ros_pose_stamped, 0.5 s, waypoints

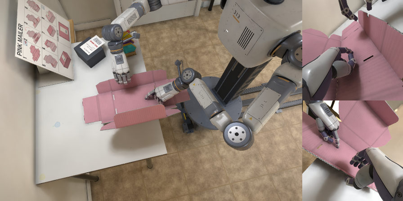R 587 -176 878, 2 7 -100, 27 96 7, 39, tips 15 20 124, 21 74 125, 5 74 125, -12 76 122, -27 79 110. L 489 -28 795, 22 -6 -97, -95 20 -22, 0, tips 33 -78 94, 29 -110 121, 6 -40 64, -10 -37 59, -22 -37 55. Camera 717 344 1761, -18 -36 -92, -87 49 -2
right_pose: {position: {x: 0.5867, y: -0.1759, z: 0.8784}, orientation: {x: 0.136, y: 0.990, z: 0.034, w: 0.003}}
right_gripper: {position: 0.0393}
right_thumb: {thumb_x: 0.0153, thumb_y: 0.0197, thumb_z: 0.1243}
right_index: {index_x: 0.0208, index_y: 0.0738, index_z: 0.1254}
right_middle: {middle_x: 0.0045, middle_y: 0.0743, middle_z: 0.1250}
right_ring: {ring_x: -0.0124, ring_y: 0.0755, ring_z: 0.1218}
right_little: {little_x: -0.0273, little_y: 0.0793, little_z: 0.1095}
left_pose: {position: {x: 0.4885, y: -0.0278, z: 0.7953}, orientation: {x: -0.627, y: 0.771, z: -0.091, w: 0.067}}
left_gripper: {position: 0.0000}
left_thumb: {thumb_x: 0.0332, thumb_y: -0.0781, thumb_z: 0.0945}
left_index: {index_x: 0.0285, index_y: -0.1096, index_z: 0.1215}
left_middle: {middle_x: 0.0058, middle_y: -0.0400, middle_z: 0.0643}
left_ring: {ring_x: -0.0101, ring_y: -0.0375, ring_z: 0.0589}
left_little: {little_x: -0.0220, little_y: -0.0370, little_z: 0.0551}

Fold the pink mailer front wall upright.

right_pose: {position: {x: 0.5891, y: -0.1703, z: 0.8509}, orientation: {x: 0.136, y: 0.990, z: 0.034, w: 0.003}}
right_gripper: {position: 0.0235}
right_thumb: {thumb_x: 0.0154, thumb_y: 0.0259, thumb_z: 0.1243}
right_index: {index_x: 0.0208, index_y: 0.0640, index_z: 0.1255}
right_middle: {middle_x: 0.0037, middle_y: 0.0651, middle_z: 0.1251}
right_ring: {ring_x: -0.0124, ring_y: 0.0657, ring_z: 0.1218}
right_little: {little_x: -0.0274, little_y: 0.0732, little_z: 0.1095}
left_pose: {position: {x: 0.4835, y: -0.0248, z: 0.7813}, orientation: {x: -0.627, y: 0.775, z: -0.062, w: 0.054}}
left_thumb: {thumb_x: 0.0330, thumb_y: -0.0775, thumb_z: 0.0940}
left_index: {index_x: 0.0253, index_y: -0.0817, index_z: 0.1255}
left_middle: {middle_x: 0.0059, middle_y: -0.0402, middle_z: 0.0645}
left_ring: {ring_x: -0.0104, ring_y: -0.0380, ring_z: 0.0590}
left_little: {little_x: -0.0217, little_y: -0.0370, little_z: 0.0550}
